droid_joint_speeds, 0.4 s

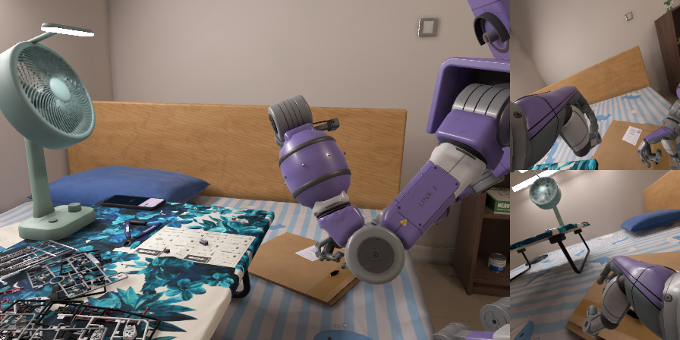R joints 88 13 -97 76 22 0 89, 456 210 66, -33 74 -59, 86 49 13, 29, tips 16 17 107, 16 78 109, 6 44 74, -10 40 66. L joints 47 38 36 122 82 -91 -12, 474 318 345, 23 -35 -91, -83 41 -37, 0, tips 17 -39 106, 19 -51 107, 6 -43 68, -10 -41 61. Torso joints 189. Camera -267 903 563, 82 -51 -24, -53 -85 1

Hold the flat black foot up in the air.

[0.22, 0.01, -0.21, 0.38, -0.42, -0.51, -0.47, 0.79, 0.001, 0.015, 0.001, 0.003, -0.013, -0.002, 0.000, 0.000, 0.000, 0.000, 0.000, -0.003, 0.00, 0.00, 0.00, 0.00, 0.00, 0.00, 0.00, 1.00, 0.000, 0.000, 0.000, 0.000, 0.000, 0.000, 0.000, 0.000, 0.000, 0.000, 0.000, 0.000, 0.000]
